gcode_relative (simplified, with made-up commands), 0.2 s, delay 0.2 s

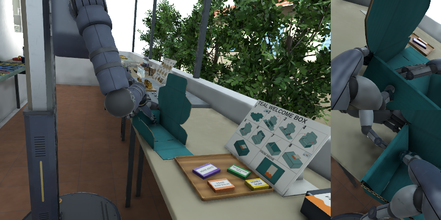R 321 19 839, -32 36 -88, 93 29 -22, 96, tips 30 -1 123, 17 143 97, 7 156 98, -16 147 95, -40 123 85. L 412 71 848, -47 -79 -40, -84 54 -7, 67, tips 18 -39 119, 12 -121 113, -2 -120 123, -15 -122 115, -32 -112 97. Base. Camera 35 -1048 1234, 37 89 -28, 93 -35 11

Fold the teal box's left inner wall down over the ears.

T1 M100 (thumb) 0.8 -4.4 -1.2
T2 G91 G1 X0.0 Y0.0 Z0.0 A0.0 B0.0 C0.0 S52.9
T2 M100 (thumb) -0.2 -1.0 0.0
